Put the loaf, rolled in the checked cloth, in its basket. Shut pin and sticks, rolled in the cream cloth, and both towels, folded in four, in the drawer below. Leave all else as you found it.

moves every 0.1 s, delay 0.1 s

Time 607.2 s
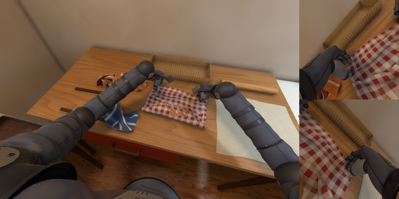C552 R569641355499600504507496600000t517547621i522558625m504554624r488551621l473553609e603608258 L512635372500600502455502411028t515474624i521431625m504431625r487431622l472430610e437610306 E515552

L500499498t500503500i500497500m500497500r500497500l500496499
L500500498t500510500i500490500m500490500r500490500l500489500
Lt500509500i500492500m501492500r500491500l501494500
hold
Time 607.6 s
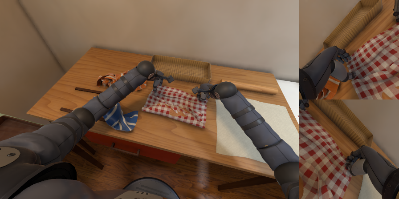C552 R569641355499600504507496600000t517547621i522558626m504554624r488551621l473553609e603608258 L511634371500600501456501410045t515483624i521423626m503423625r487422622l472420609e436610306 E515552

Lm500497500l500497500
hold
hold
hold
hold
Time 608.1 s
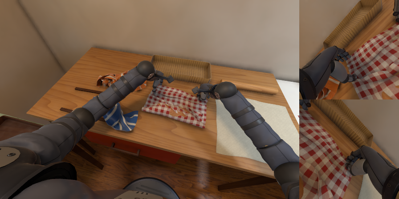C552 R569641355499600504507496600000t517547621i522558625m504554624r488551621l473553609e603608258 L511634371500600501456501410060t515491624i521416626m504416625r487415622l473413609e436610306 E515552

L501501501
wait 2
L501501501i500499500
L502501502
L504501502500499500500t500502500i500498500m500498500r500498500l500499500
L507502502
L509504502t500503500i500497500m500497500r500497500l500498500
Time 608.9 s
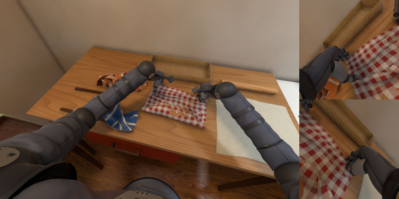C552 R569641355500600504507496600000t517547621i522558625m504554624r488551621l473553609e604608258 L512634371500600501457501410062t515492624i521415626m504415625r487414622l473412609e437610306 E515552

L508505503i500498500
L507506502t500502500i500498500m500498500l500498499
L506507501
L504507501
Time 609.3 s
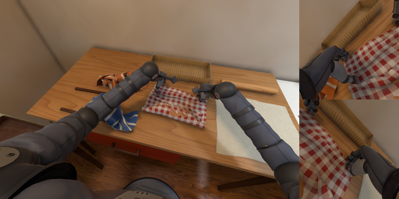C552 R569641355500600504507496600000t517547621i522558625m504554624r488551621l473553609e603608258 L515636372500600501457501410067t515494624i521412626m504412625r487412622l473412609e440610306 E515552

L502508501l499497499
L501508501
L501507500
L501505501
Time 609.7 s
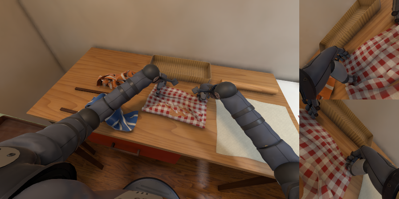C552 R569641355499600504507496600000t517547621i522558625m504554624r488551621l473553609e603608258 L516639372500600501457501410067t515494624i521412626m504412625r487412622l473412609e441611306 E515552

hold
L500502501
hold
hold
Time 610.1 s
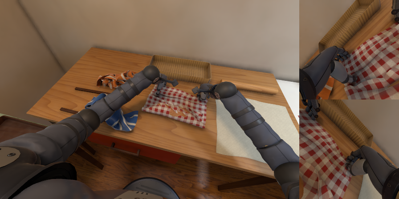C552 R569641355499600504507496600000t517547621i522558626m504554624r488551621l473553609e603608258 L516640372500600501457501410067t515494624i521412626m504412625r487412622l473412609e441611305 E515552

hold
L500501501
L500502501
hold
L501502501
L501502501
L501502501
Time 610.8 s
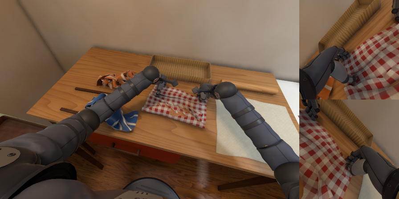C552 R569641355499600504507496600000t517547621i522558626m504554624r488551621l473553609e603608258 L516641372500600501457501410067t515494624i521412626m504412625r487412622l473412609e441612305 E515552

L500503501
L500503500500500500500t500497500i500503500m500503500r500502500l500501500
Lt501489500i500505500r500505500l500503500
Lt502477499i500510500m500506500r500505500l499503499
Lt502470496i499514499m500508499r500505500l499502499
Li499512499m500509499r500507500l499504498
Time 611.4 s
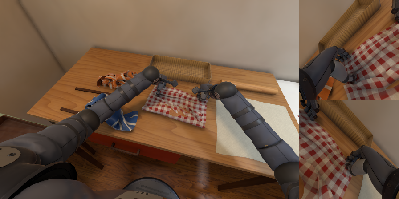C552 R569641355500600504507496600000t517547621i522558626m504554624r488551621l473553609e603608258 L516641372500600501457501410055t515486624i521417626m504415625r487416622l473416611e441612305 E515552

Lt500490498i500509499m500510499r500511500l500509499
L500502501t499500500r500510500l500508500
Lt499506502i500501500m500502500r500504500l500504500
Lt499514503i500494501m500496501r500496500l500496500
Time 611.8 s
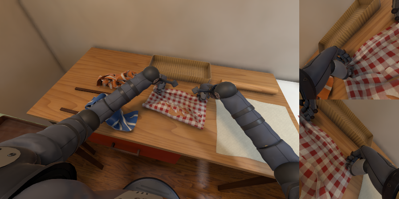C552 R569641355499600504507496600000t517547621i522558626m504554624r488551621l473553609e603608258 L516641372501600501457502410022t516465621i521430625m504427624r487427622l473425609e441612305 E515552

Lt499518503i500491501m500493501r500492500l500493500
Lt500518502i500491501l500493500
Lt500516501
Lt500512500
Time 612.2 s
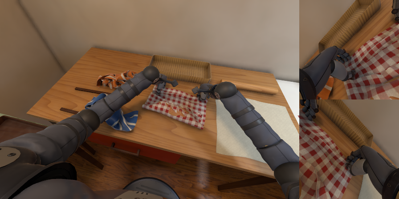C552 R569641355499600504507496600000t517547621i522558626m504554624r488551621l473553609e603608258 L516641372501600501457502410043t515479624i521422626m504421625r487421622l473419609e441612305 E515552

Lt500510500
Lt500501500i500503500m500503500r500503500l500503500
L500504500t501488499i500506499m500502500r500506500l500506500
Lt501476496i500511498m500505499
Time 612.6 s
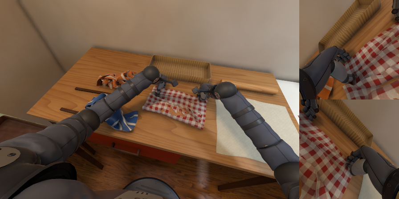C552 R569641355499600504507496600000t517547621i522558626m504554624r488551621l473553609e603608258 L516641372500600501457501410053t515488624i521421626m504421625r487421622l473418609e441611305 E515552

Lt502467493i500513498m500506499
Lt502474494i500512498m500508499r500503500l500504500
L500503501t501488497m500507499r500506500l500506500
L500503501t500501502i500504500m500505500r500508500l500508500
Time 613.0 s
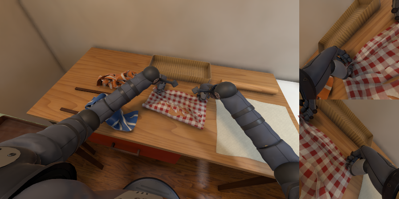C552 R569641355500600504507496600000t517547621i522558625m504554624r488551621l473553609e603608258 L516641372500600501457501410012t517458619i521435623m504428624r487426622l473424609e441612305 E515552

Lt499507504i500500501r500508500l500507500
L500503501t499509504i500498502l500505500
Lt499508503m500501501r500504500l500504500
hold
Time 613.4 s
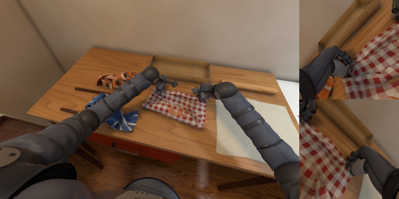C552 R569641355499600504507496600000t517547621i522558626m504554624r488551621l473553609e603608258 L516641372501600502457502410008t516459621i521438624m504433624r487436622l473433609e441612305 E515552

Lt499509503i500497501m500500501r500499500l500499500
Lt499513503i500494501m500497501r500494500l500494500
L500504500t499516503i500492501m500495501r500492500l500492500
L500504500t499516502m500496500r500493500
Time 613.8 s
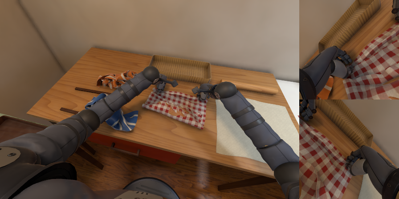C552 R569641355499600504507496600000t517547621i522558626m504554624r488551621l473553609e603608258 L516641372501600502457502410016t516464622i521434625m504432625r487434622l473431609e441612305 E515552

L500504500t499516502l500497500
Lt499515502
Lt499513502l500499500
Lt499504502i500503500m500503500r500503500l500502500
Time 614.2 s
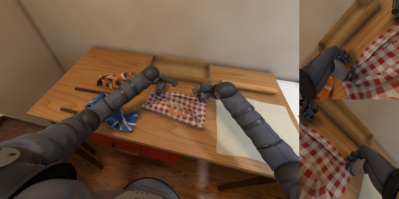C552 R569641355499600504507496600000t517547621i522558626m504554624r488551621l473553609e603608258 L517641372501600501457502410031t515475624i521429626m504429625r487428622l473427609e441612305 E515552

L499504500t500495500i500505499m500502500r500507500l500506500
Lt500498500i500502500m500502500r500503500l500502500
Lt500493498i500505499m500502499r500506500l500506500
Lt500497500i500502500m500504500r500501500l500501500
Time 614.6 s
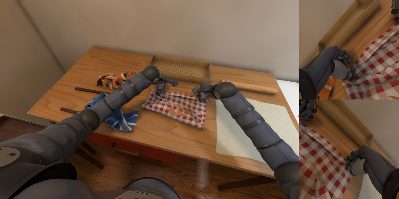C552 R569641355500600504507496600000t517547621i522558626m504554624r488551621l473553609e603608258 L516640372500600501457501410027t515475624i521433625m504431625r487433622l473431609e441612305 E515552

Lt500496500m500501500r500503500l500504500
Lt499501501m500502500r500499500l500499500
Lt500496499i500503499r500504500l500504500
Lt501487496i500508498m500504499l500504500
L500503502t499500500i500499500m500499500l500503500
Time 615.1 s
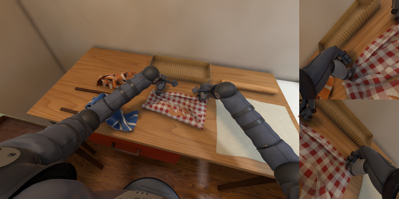C552 R569641355500600504507496600000t517547621i522558626m504554624r488551621l473553609e603608258 L516641372500600501457501410021t515471624i521436625m504435625r487436622l473434609e441612305 E515552

Lt500494499i500502500m500501500l500501500
Lt499505503i500498502m500502501r500498500l500498500
Lt500499500i500501500m500501500r500501500l500501500
Lt501487496i500508498m500505499r500503500l500503500
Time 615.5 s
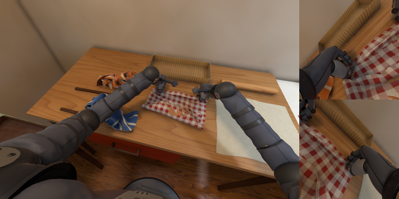C552 R569641355499600504507496600000t517547621i522558626m504554624r488551621l473553609e603608258 L516641372500600501457501410012t516465623i521438625m504436625r487439622l473437609e441612305 E515552

L500503501t500500501i500502500m500501500l500504500
Lt500494499i500504499m500503499r500503500l500503500
L501502501t501487495i500508497m500505498r500503500l500502500
Lt502481491i500512495m501507497l500502500
